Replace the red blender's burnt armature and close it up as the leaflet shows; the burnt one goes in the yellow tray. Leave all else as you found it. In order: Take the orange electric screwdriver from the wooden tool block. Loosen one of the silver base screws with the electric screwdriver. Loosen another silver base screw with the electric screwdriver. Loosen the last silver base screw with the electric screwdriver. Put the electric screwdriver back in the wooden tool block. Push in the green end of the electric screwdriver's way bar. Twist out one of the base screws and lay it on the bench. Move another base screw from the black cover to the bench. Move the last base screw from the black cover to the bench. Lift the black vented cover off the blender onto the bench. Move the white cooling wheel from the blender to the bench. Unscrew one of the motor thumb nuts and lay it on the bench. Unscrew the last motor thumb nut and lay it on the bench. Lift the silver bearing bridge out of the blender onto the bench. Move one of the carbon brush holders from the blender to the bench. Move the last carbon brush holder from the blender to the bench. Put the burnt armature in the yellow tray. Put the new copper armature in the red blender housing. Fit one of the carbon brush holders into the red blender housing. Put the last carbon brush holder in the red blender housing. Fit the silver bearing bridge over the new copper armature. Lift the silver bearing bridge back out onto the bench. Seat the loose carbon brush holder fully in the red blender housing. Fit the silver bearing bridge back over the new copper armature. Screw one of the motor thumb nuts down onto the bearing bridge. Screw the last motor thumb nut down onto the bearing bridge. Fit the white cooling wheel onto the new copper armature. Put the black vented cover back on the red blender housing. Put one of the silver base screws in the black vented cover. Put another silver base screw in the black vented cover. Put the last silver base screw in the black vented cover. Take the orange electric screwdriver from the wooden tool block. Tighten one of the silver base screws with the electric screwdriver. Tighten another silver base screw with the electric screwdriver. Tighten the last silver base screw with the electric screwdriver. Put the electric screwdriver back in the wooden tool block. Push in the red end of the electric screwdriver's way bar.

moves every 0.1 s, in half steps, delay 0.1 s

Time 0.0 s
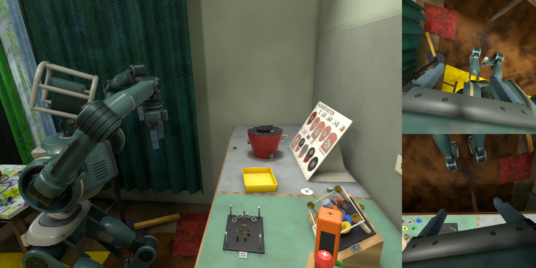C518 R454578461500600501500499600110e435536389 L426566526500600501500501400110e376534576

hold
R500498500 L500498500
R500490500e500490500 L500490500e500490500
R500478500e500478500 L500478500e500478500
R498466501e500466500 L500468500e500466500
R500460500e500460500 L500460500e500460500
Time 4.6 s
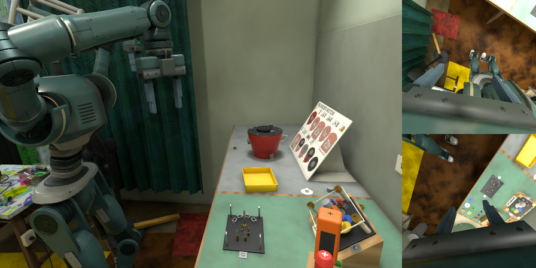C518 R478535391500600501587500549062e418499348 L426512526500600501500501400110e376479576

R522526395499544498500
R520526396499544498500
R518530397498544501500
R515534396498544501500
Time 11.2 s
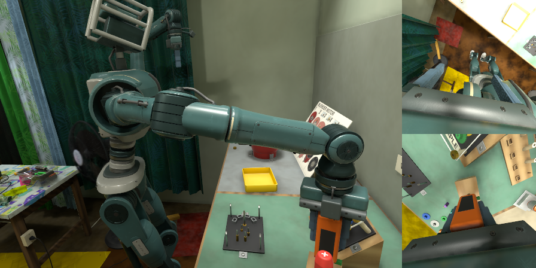C518 R559599347500600500586501449042e487529356 L472512543500600501513501401110e415480586

R499414503499498498500
R496410519500490500500e486462497
R492412542500480500500
R485424568500474500500
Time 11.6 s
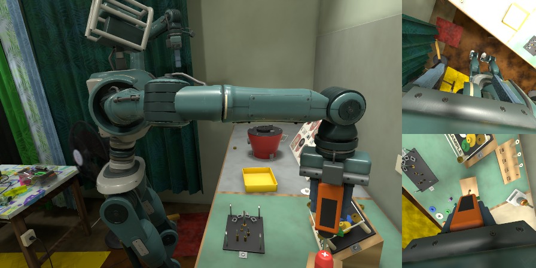C518 R559581349500600501588500453042e484523355 L472512543500600501513501401110e415479586

R481440584500472500500
R479454595500470500500
R480460600500470500500
R478466601501472502500
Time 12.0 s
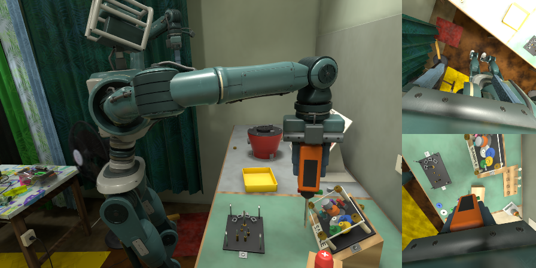C518 R555569367501600500596499473042e481518354 L472512543500600501513501401110e415479586

R477470604501472502500
R477474604500470500500e513478516
R478474605500470500500e519474521
R477476604500470500500e524476525
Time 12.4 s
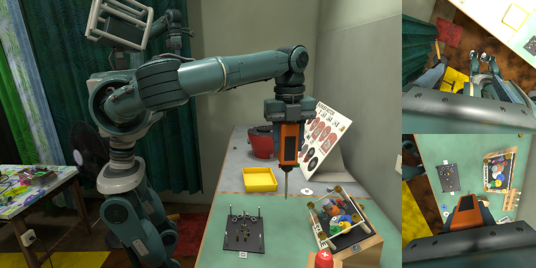C518 R550563392500600500600500496042e484513357 L472512543500600501513501401110e415479586

R477478606501470502500e526478528
R477480604501472502500e526474533
R477480604500472500500
R477480604500470500500
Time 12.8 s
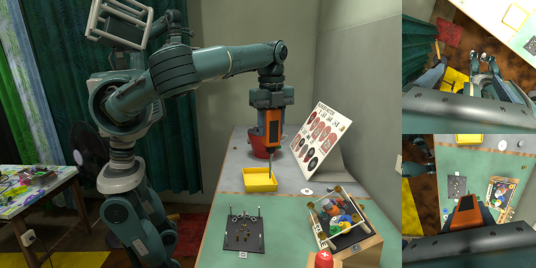C518 R546559414500600500598500517042e490508364 L472512543500600501513501401110e415479587

R477482604500470500500
R478484605502472499500
R477484606502472499500e534476559
R477486604501472502500e532476563
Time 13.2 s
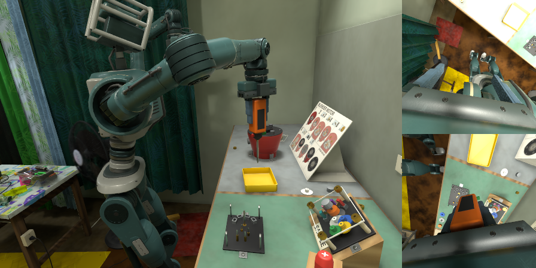C518 R542556433500600500594500535042e495505372 L472512543500600501513501401110e415479587

R478490601501472502500e531480566
R482502581500476500500e526490554
R486508559500482500500e519496540
R494506530500490500500
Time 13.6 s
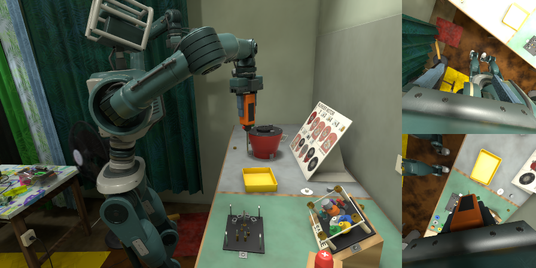C518 R538555452500600500585500552042e502501385 L472512544500600501513501401110e415479586

hold
R500498500502500499500
hold
hold
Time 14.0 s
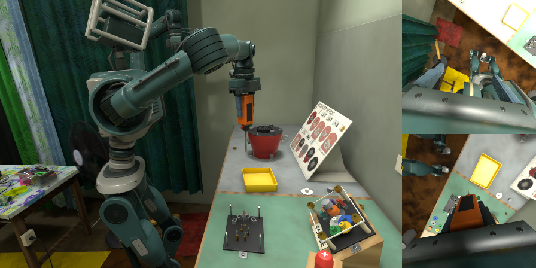C518 R537556455500600500584500555042e503501388 L472512543500600501513501401110e415479587

hold
B505504506
B514511517
B524519529
B532525539
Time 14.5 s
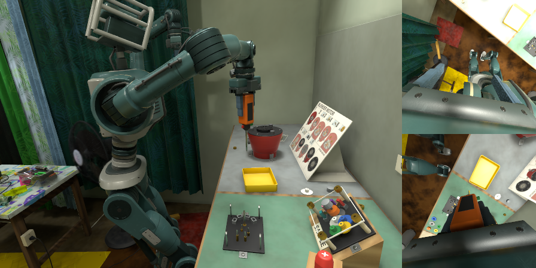C518 R539556458500600501583499556042e507501391 L472511546500600501515501401110e415479589

B539531547
B543535553
B545537555
B544536555
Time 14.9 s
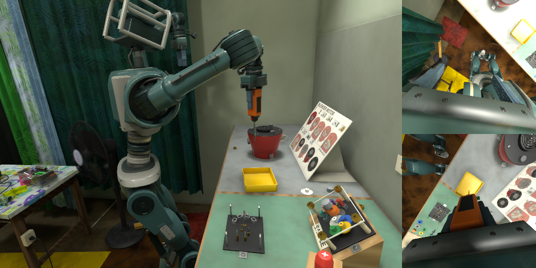C518 R553556489500600500575500566042e530501418 L475512567500600501528501404110e413479601

B541533551
R499498498 B535529544
B528523535
B520516525
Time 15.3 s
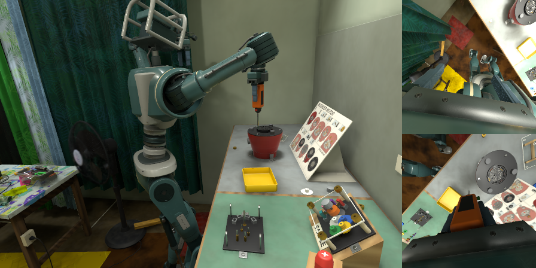C518 R565556526500600500564500577042e552501452 L476512592499600500542500409110e409479616

B510507512
hold
hold
hold
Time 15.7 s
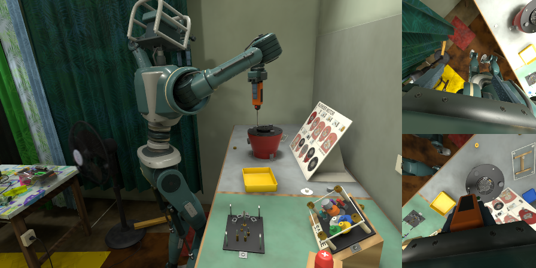C518 R567556538500600500560500580042e558501463 L475512599500600500546500411110e407479620

hold
hold
hold
hold
